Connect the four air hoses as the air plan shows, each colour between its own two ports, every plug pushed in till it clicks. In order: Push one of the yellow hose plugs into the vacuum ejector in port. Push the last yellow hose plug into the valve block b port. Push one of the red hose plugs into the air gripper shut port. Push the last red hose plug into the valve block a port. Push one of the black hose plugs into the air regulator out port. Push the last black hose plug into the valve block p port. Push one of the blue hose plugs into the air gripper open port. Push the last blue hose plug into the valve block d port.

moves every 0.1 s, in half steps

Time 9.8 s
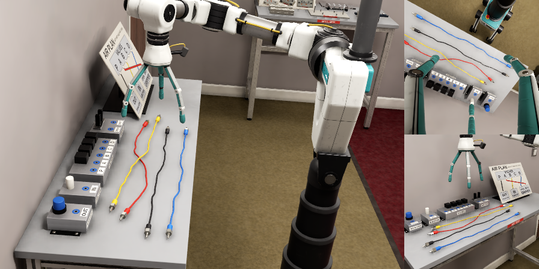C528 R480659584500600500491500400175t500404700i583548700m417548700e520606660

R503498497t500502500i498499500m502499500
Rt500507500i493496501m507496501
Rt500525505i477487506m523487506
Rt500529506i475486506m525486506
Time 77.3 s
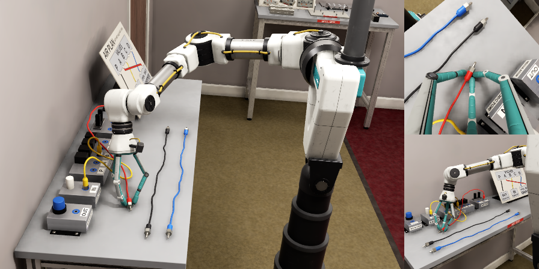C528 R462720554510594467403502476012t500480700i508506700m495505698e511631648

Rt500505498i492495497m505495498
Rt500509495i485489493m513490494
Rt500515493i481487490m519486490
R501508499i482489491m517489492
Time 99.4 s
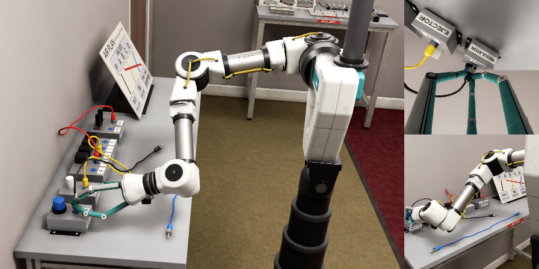C528 R432704526407537503497499400007t500481698i504504698m496504698e505636605

hold
R502504496500500497500
R500508497502500496500
R502512496
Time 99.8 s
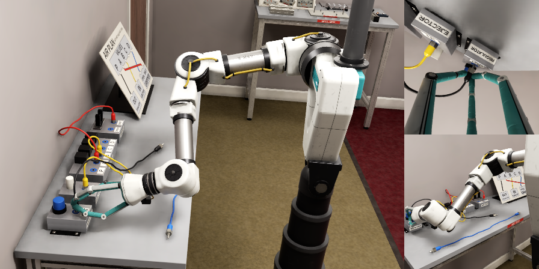C528 R432704526408538503497500400007t500481698i503504698m495503698e505636605

R503516497
hold
R503510497
hold
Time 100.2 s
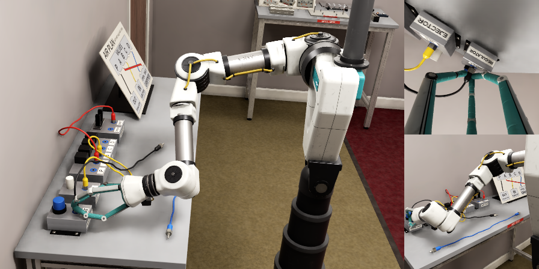C528 R433706526408538503497500400007t500481698i503503698m495503698e505637604

hold
hold
hold
R501502499t500513496i486491493m515491493
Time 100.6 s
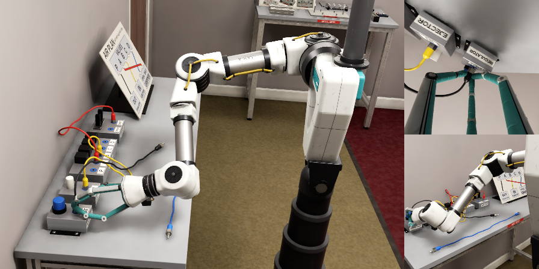C528 R433706526408538503497500400007t500481698i503503698m495503698e505637604

R501500499t500506498i494496497m507496497
R500490500501500489500t500499500i501500500m500500501
R499482501500500476500t500499500i501500500m499500500
R494474505499500457500t500499500i501500500m499500500
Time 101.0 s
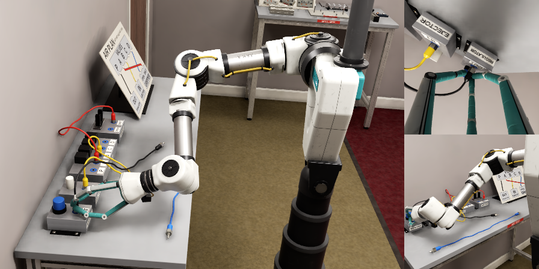C528 R433705526411546503497501400011t500479698i505505698m493504699e505635606

R491472508499500442500t500498500i501500500m498501499e490436533
R488476508498500432500t500496500i503501500m497501500e492434526
R488480508498500429500t500498500m496501500
R487486504498500426500t500501500i501499499
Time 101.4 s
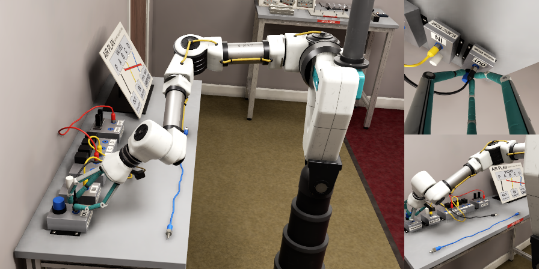C528 R432704528435576503497501400019t500476698i508509699m490506699e503624610

R487492501496500428500t500503500
R489494499498500435500t500504500i500495499m501500500
R493498498497500443500t500504500i500494498
R496498498499500455500
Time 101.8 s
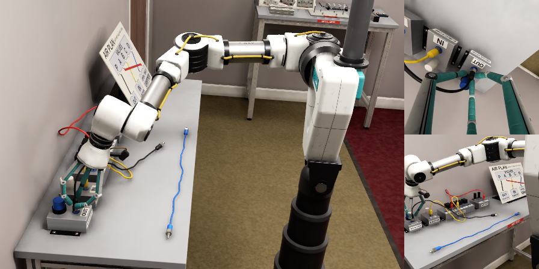C528 R431704528468595501497500400016t500481698i509509698m490506699e503621605

R496500498499500466500i500494499
R499498499500500479500i499495499
hold
Ri498496499
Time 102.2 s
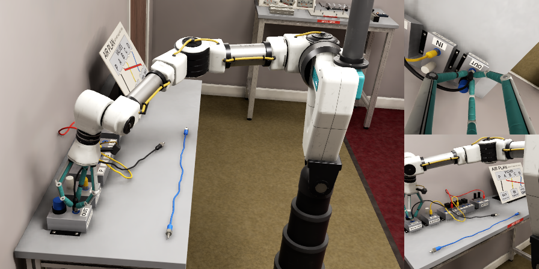C528 R432705528480598501497500400014t500482698i509506697m490506699e504622599

hold
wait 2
Rt500498501i504499502m498500501
R503498503500500503500t500503501i504501502m502498501
R504500504t500509501i504502502
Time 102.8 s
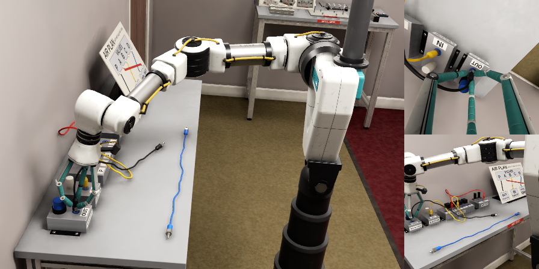C528 R432704528479598501497500400015t500483699i512506699m490506700e504622599

Rt500503499i495498499m505497498
Rt500511495i481490493m518489492
Rt500518492i470483487m528483486
R503500500t500515495i476486490m524486489
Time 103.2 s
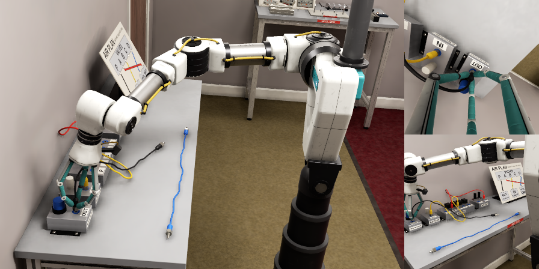C528 R432705528479598500497500400009t500488698i510505699m492505699e504622600

R503512500t500517494i473485488m527484487
R503524500t500520493i470483486m530482485
R503536500t500523491i467481483m533481482
R501544501t500525490i464479481m537479480
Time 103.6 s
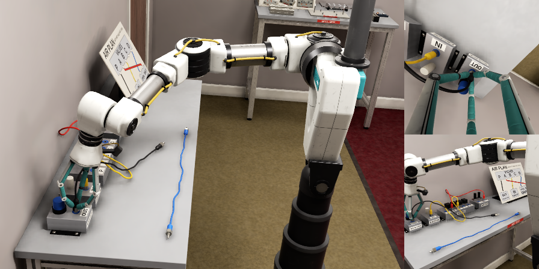C528 R432706528478598500497499400008t500488697i508506698m491504699e504623600

R500544503
R500538503t500525490
Ri466479482
R500532503
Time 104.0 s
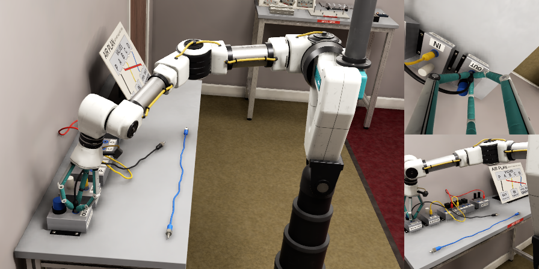C528 R432707528478597500497499400008t500489697i508506697m490504699e504624599

R500518503e500500497
R500504503
R500498503
R503494503503500500500
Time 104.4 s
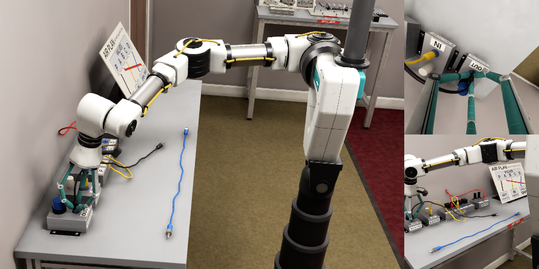C528 R432707528479598500497500400008t500489697i508506698m490504700e504623599

R503494503
hold
hold
hold
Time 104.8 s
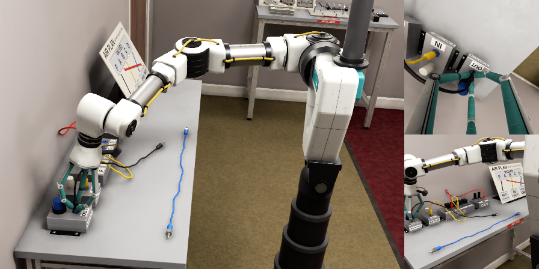C528 R432707528479598501497500400008t500489697i508507699m490504700e504622599

Rt500521492i469480484m534481482
Rt500508497i485489493m517491491
Rt500494501i504500499m497503498
Rt500489502i511505501m490507500
Rt500488502i513505501m489507500
R503496500t500493501m492505501
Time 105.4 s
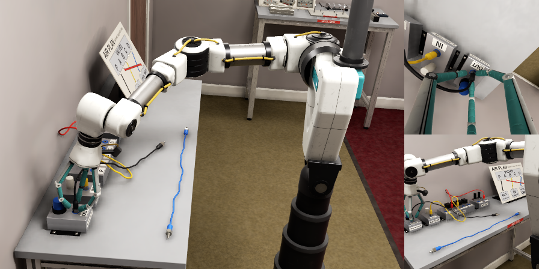C528 R432706528478598501497500400029t500478699i518511699m482510699e504622600

Rt500499500i502501500m498501500
Rt500501500
R504490499m501499500
R507478499
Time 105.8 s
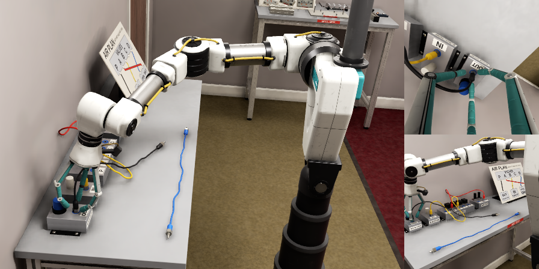C528 R432705528478598501497500400033t500477699i520512699m480511699e504622600

R510446499500498500500
R514402498500496497500
R518366499503488494500e501426504
R528346504508476488500
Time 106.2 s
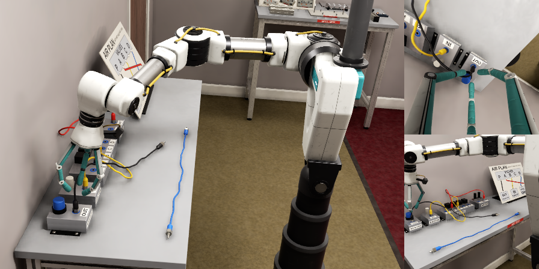C528 R434689528480598501501501400033t500477699i520512699m480511699e504615602

R546358521512460481500
R567386544517444474500
R583424576520436471500
R589458601521436470500e502470577
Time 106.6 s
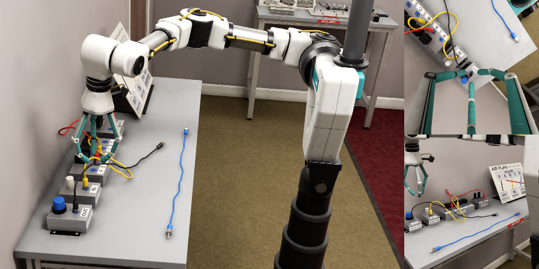C528 R446671537492600506533508406033t500477699i520512699m480511699e504603607

R586484622518442473500e501484596
R580504630517450474500e507496609
R573518637515456478500e510506612
R565528641514462479500e516512613
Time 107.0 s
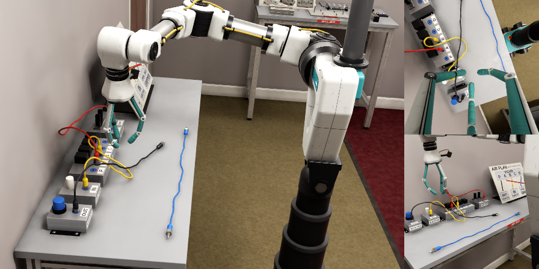C528 R460671560503599515561510421033t500477699i520512699m480511699e506601626

R560536643512466481500e521516613
R554538643509470483500
R550540641509472486500
R547544641509474486500
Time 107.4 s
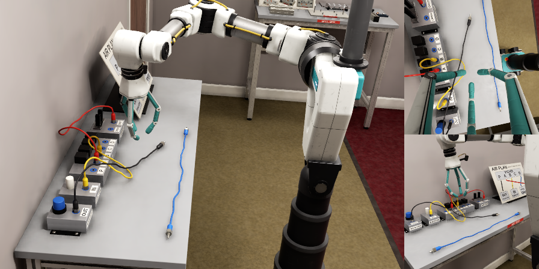C528 R469678586508597521575508434033t500477699i520512699m480511699e510604646

R541548641511476488500e546522604
R538554641509478489500
R534558639508480490500
R533564638508482490500
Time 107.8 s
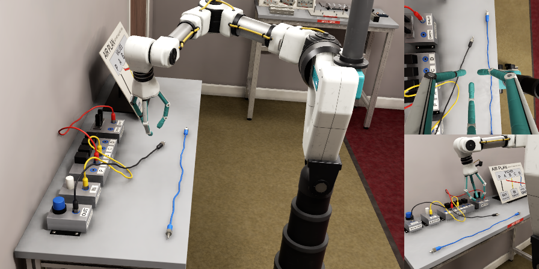C528 R476688611511596526583505445033t500477699i520512699m480511699e519608664

R527572634506484492500
R524582627505484493500e557538575
R520588611505488493500
R515588589504490496500
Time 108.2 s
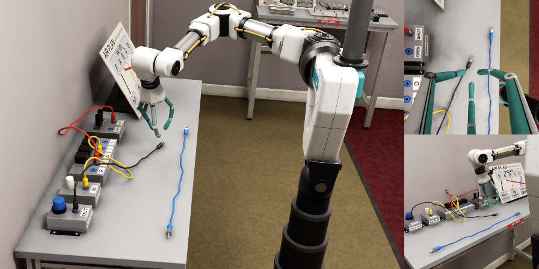C528 R480702632513595530588503453033t500477699i520512699m480511699e529614678

R510582559
R505570533503496500500
R503548516
R503526503
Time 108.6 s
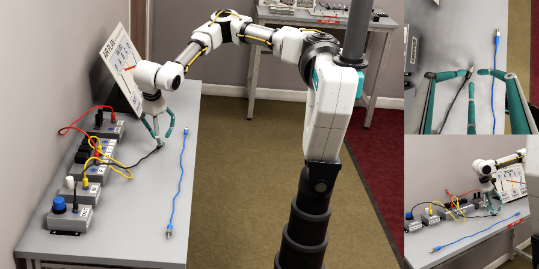C528 R481714639513594531589502455033t500477699i520512699m480511699e532621681

hold
R503500497
hold
hold
Rt500492500i491495500m509495500
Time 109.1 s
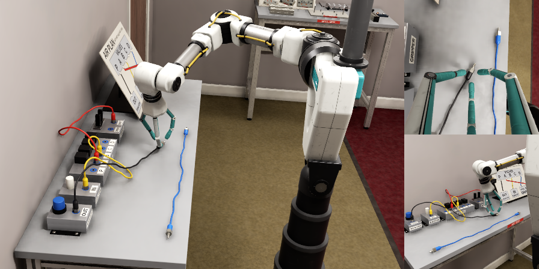C528 R481714639513594531589503455033t500477699i520512699m480511699e532621681

hold
Rt500494500i492495500m508496500
hold
Ri498499500m502499500
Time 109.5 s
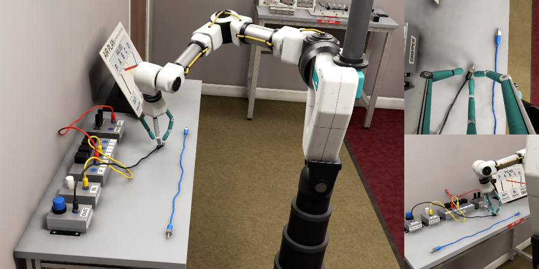C528 R481714639513594531589503455023t500469699i510506699m490506699e532621681

hold
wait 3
R509506498499500499500
R516514497
R516526497
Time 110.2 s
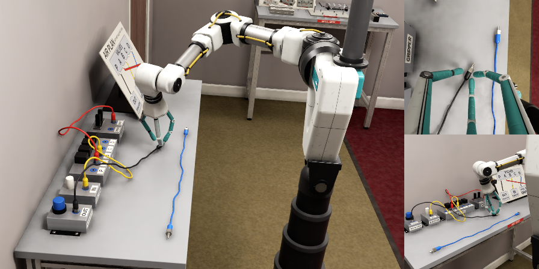C528 R482716639514594531589502455022t500469699i509506699m491505699e532622681

R510532496
R503530497
R500520497
R500510497
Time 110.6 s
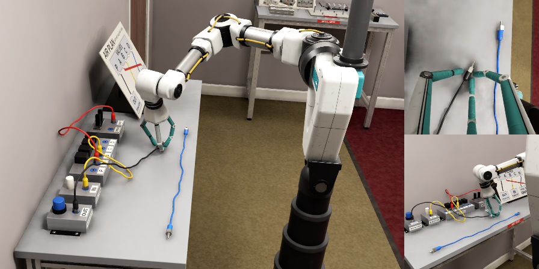C528 R482720639514594531589502455021t500469699i509506699m493505698e532624681

Rm497501502
Rm494501503
R503502500m491501504
Rm489501504
Rt500502500i499499500m497500501
R503504500t500508500
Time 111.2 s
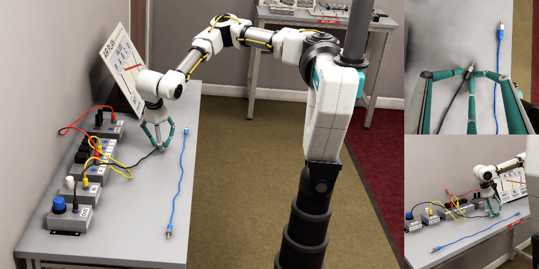C528 R482721638514594531589502455018t500471699i509505699m494505698e532625681

R503506500t500511500
R503508500501500499500t500511500m497501502
Rt500511500
R504510499t500502500i497498499m499499501
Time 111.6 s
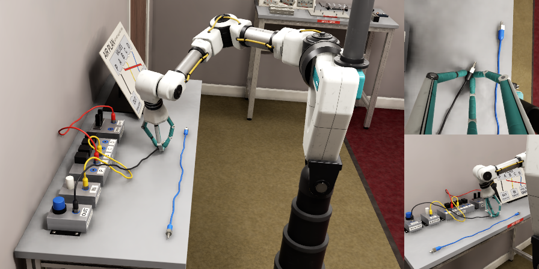C528 R482721639513594531589503455012t500480700i509505699m495506698e531625680

Rt500507497i489493495m507493497
R507510499t500513495i482489492m514489494
R506506500t500515495i482489492m515489493
R507500499i482489492m515489493
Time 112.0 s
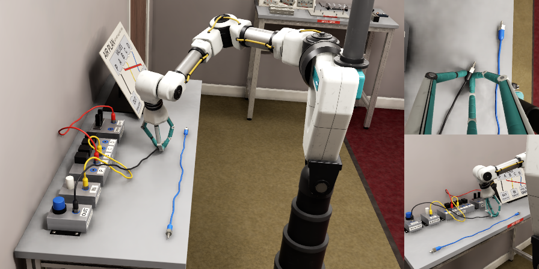C528 R482721639513594532589503455007t500481698i505503698m497504697e531625680

R507492499e504492504
R507480499e505486506
R506460497499502501500e509478510
R509416486492510510500t500510498i489493495m509493496e524462527
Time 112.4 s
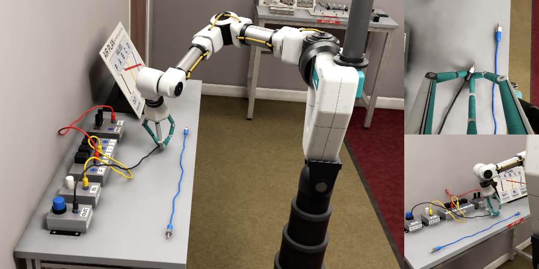C528 R483717639514594531589502454007t500481698i505503698m496504697e532623681

R513376475485520522500e543448542
R505354452479532533500
R492358429475540541500t500511497i487492494m511493495
R471380402472544544500t500513496i485491493m513491494
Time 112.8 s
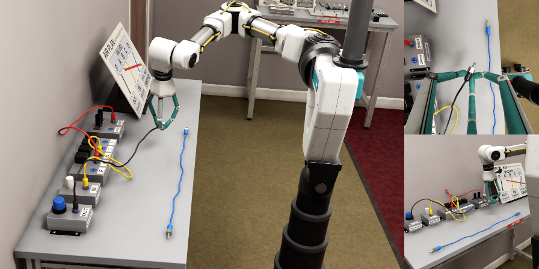C528 R482697631501598520580511440008t500480699i505503698m496504698e539614687

R452404384471544545500t500514495i483490492m515490493
R434430374471544545500t500510497i489493495m509493496
R424452369469544547500i489492495e459504464
R414476370469546547500e453518457
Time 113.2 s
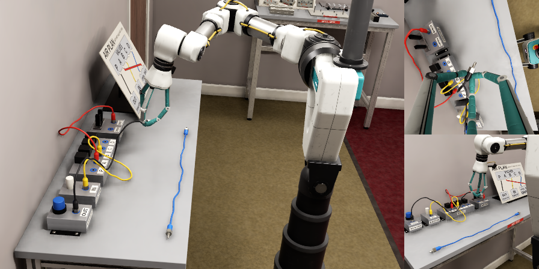C528 R468683608474597505553518417008t500481699i505503698m496504698e535612683

R407496374468546551500t500510497i487491494m511492495e450536451
R401516382468548554500t500512497i485490493m513491494
R399536389465550556500t500514496i483489492m515490493
R403552407463552558500i483488491m516490492
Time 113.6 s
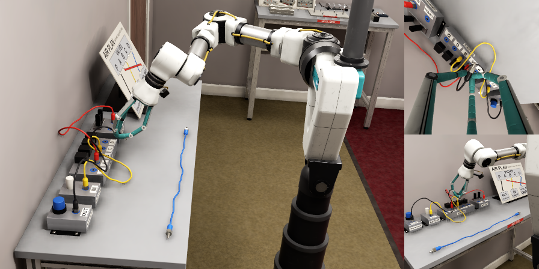C528 R449685587447585499522513403007t500481699i504503698m496503698e525620673

R407562425465550556500t500515495
R423566448474538545500
R437566466484524530500
R455552484494512517500
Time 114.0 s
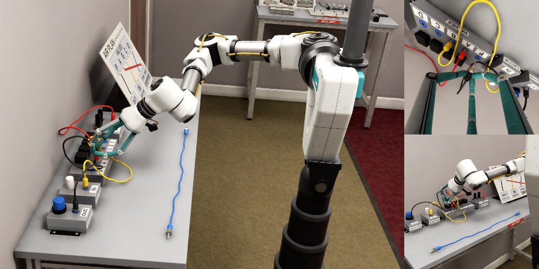C528 R434695579429570502499501400007t500481699i504503698m496504698e520637663

R472538493
R486520496t500509498i489492495m509493496
R496510498499500501500
Ri489492494
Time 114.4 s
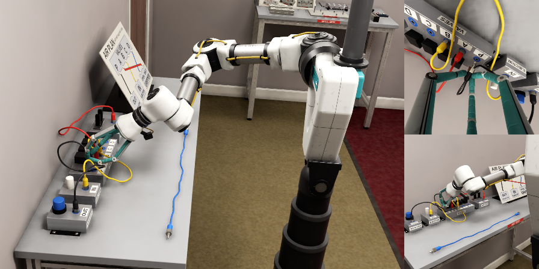C528 R431699578427569502497500400007t500480699i505503698m496503698e519641660

R501500499t500510497
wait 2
R501498499
R503502500501500501500
R504510499
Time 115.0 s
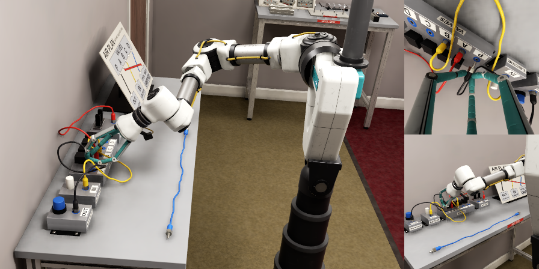C528 R431700578427568502497500400007t500480699i505503698m496503698e519642660

R504516499e501504501
R500516497501500501500
R494512497
R492510497
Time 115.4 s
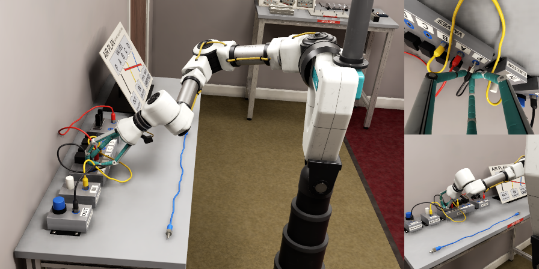C528 R431703579427568502497500400007t500480699i505503698m496503698e519642660

R492506497
R493504495t500511496i488493495m511493495
R499504496500500506500
R509504498501500518500
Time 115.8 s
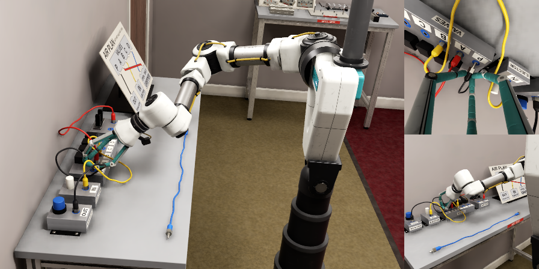C528 R429704578426567502497500400007t500480698i504503698m496504698e519643659

R518506499501500531500t500511497
R526506498502500541500
R528508499502500544500i487492494
R527510497501498543500t500513496i486491493m514491493
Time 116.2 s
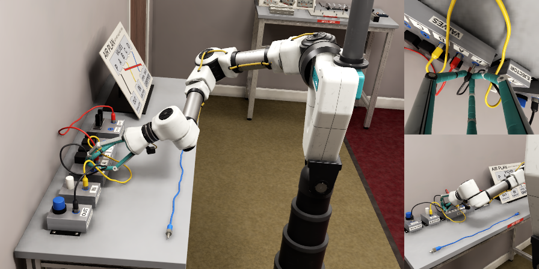C528 R432704578414551503497501400007t500481698i503504698m495504698e523651660

R521510497500498535500t500515495i484489492m516490492
R514508498m517489492e513522502
Rt500515496
Ri484489492
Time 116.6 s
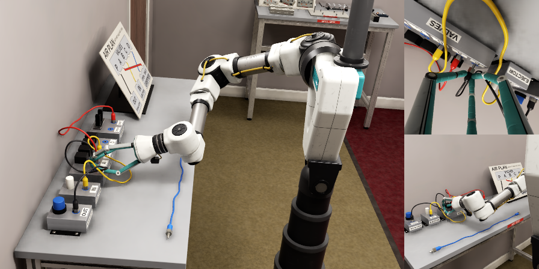C528 R434704578407537502498500400007t500481698i503503698m495504698e525656661

hold
hold
R501506499500500497500
R503510497
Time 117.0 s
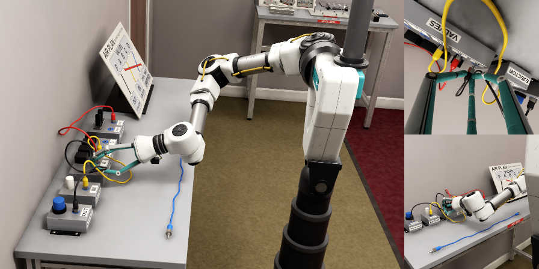C528 R434704578407537502498500400007t500481698i503503698m495503698e525656660

R503514497
R503516497500500497500
R503516497
Rt500516495
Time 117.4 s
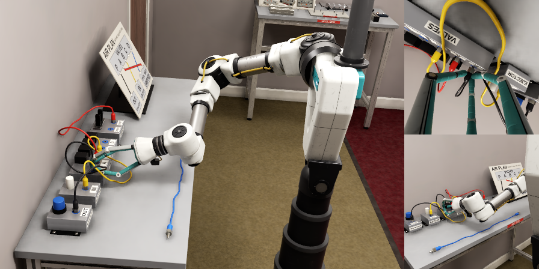C528 R434706578407538502498500400007t500481698i503503698m495503698e525657660

hold
hold
R501504499t500512497i488492494m513492494
R501500499t500504499i496497498m505497498
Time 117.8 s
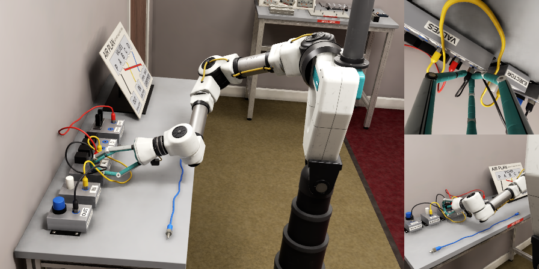C528 R434706578407538502498501400007t500480699i503503698m494503698e525657660

R499492501501500489500t500499500i501500500m499500500
R497482506501500475500t500499500i501501500m499501500
R492474510501502453500t500499500i502501500m499501500
R490470509499502436500t500498500i502500500m498500500e470412508
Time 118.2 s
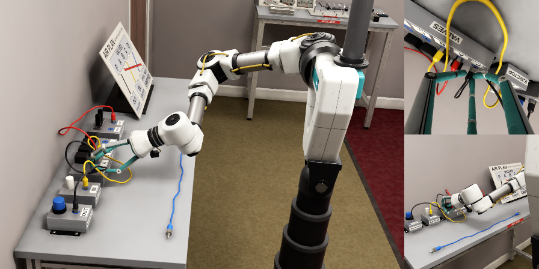C528 R434705579415553503497501400014t500479699i506507699m493506698e524652661

R488474508498502423500t500496500i503500500m496500500e462398497
R487480506497500419500t500499500i502498499
R487486504497500416500t500501499
R486490502498500418500t500504499i500494498
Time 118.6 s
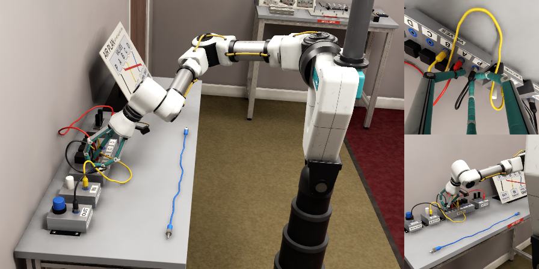C528 R433704581448585502497501400019t500477698i508511698m489506698e517636659

R486492499498502423500t500504500
R489494499498502435500t500504501i500492499m501500500
R492496500497500449500i500492499
R494496500499500463500t500501500i499492499
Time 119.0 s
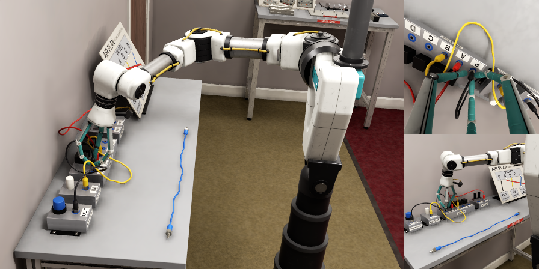C528 R433705580482598500497500400015t500482699i509508698m490506698e511629648

R497498500501500477500
Ri497493499
hold
R501498501500500500500
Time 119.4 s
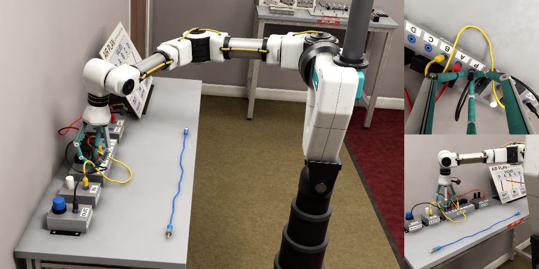C528 R433705580489599501497500400015t500482699i510505699m490506699e509628643

Ri496495498
R501498501
Ri495495498
Rt500503501i501500501m502499501
R503498503t500508501i502501501
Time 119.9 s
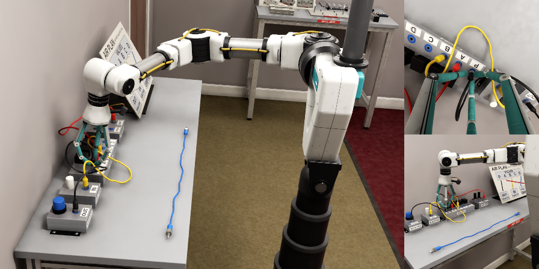C528 R433704580489599500497500400014t500484699i510506699m490506699e509628643

Rt500501500i497498499m503498499
Rt500506496i486491494m513492494
Rt500514493i475485488m524486488
Rt500521490i468481482m532481482
R503504500t500521491i467480482m533481482
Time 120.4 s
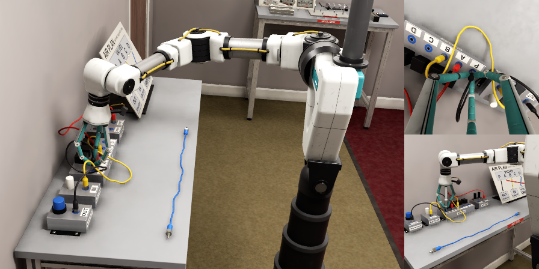C528 R433705581489599500497500400009t500488697i509506698m491505699e509628643

R503518500
R503532500
R501544501501500499500m533482482
R501548501i469480483
